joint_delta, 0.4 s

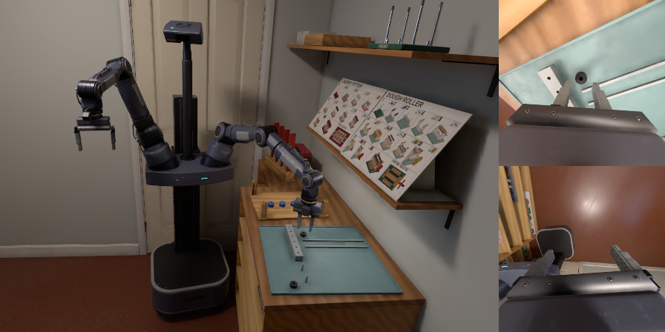R joints -11 1 -29 93 -19 81 -16, 363 -399 349, 0 0 -100, 0 -100 0, 110. L joints 14 71 -23 33 3 70 118, 648 417 56, 0 0 -100, 65 76 0, 40. Torso joints 575. Base. Camera 1650 -185 772, -88 29 -37, 29 95 7

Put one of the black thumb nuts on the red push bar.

L508513501516501469496500 B500500500
